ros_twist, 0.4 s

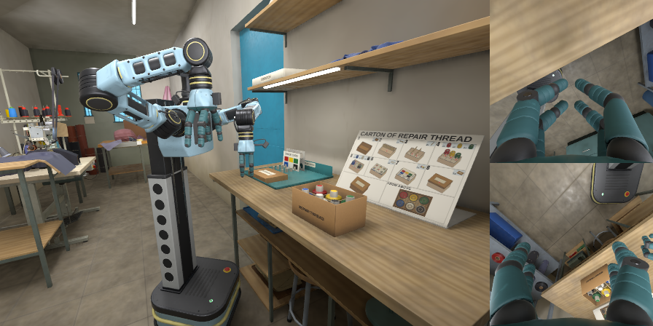R 334 -440 296, 0 0 -100, 0 100 0, 112, tips 19 -66 131, 19 66 131, -19 66 131, -19 -66 131. L 375 -171 129, 1 -10 -99, 25 -96 10, 9, tips 19 13 131, 19 -12 131, -19 -13 131, -19 12 131. Base. Camera 612 -1017 354, -27 94 -20, 96 27 -5

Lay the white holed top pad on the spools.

right_twist: {linear: {x: 0.000, y: 0.000, z: 0.000}, angular: {x: 0.00, y: 0.00, z: 0.00}}
right_gripper: {position: 0.112}
right_thumb: {thumb_x: 0.000, thumb_y: 0.000, thumb_z: 0.000}
right_index: {index_x: 0.000, index_y: 0.000, index_z: 0.000}
right_middle: {middle_x: 0.000, middle_y: 0.000, middle_z: 0.000}
right_ring: {ring_x: 0.000, ring_y: 0.000, ring_z: 0.000}
left_twist: {linear: {x: 0.001, y: 0.001, z: 0.000}, angular: {x: 0.00, y: 0.00, z: 0.00}}
left_gripper: {position: 0.009}
left_thumb: {thumb_x: 0.000, thumb_y: 0.000, thumb_z: 0.000}
left_index: {index_x: 0.000, index_y: 0.000, index_z: 0.000}
left_middle: {middle_x: 0.000, middle_y: 0.000, middle_z: 0.000}
left_ring: {ring_x: 0.000, ring_y: 0.000, ring_z: 0.000}
cmd_vel: {linear: {x: -0.041, y: 0.097}, angular: {z: -0.110}}
